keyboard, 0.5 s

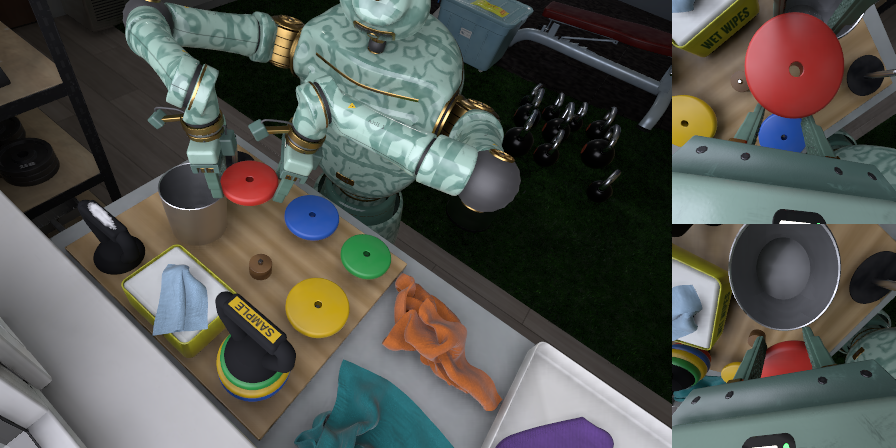R -140 601 566, 13 99 0, -3 1 100, 51. L -24 601 571, -28 96 -1, -5 -1 100, 51. Base. Camera 782, 11 77 62, 99 -15 0

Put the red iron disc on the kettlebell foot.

R> a37 w114 e6 x1 L> a33 f1 w104 e6 x1
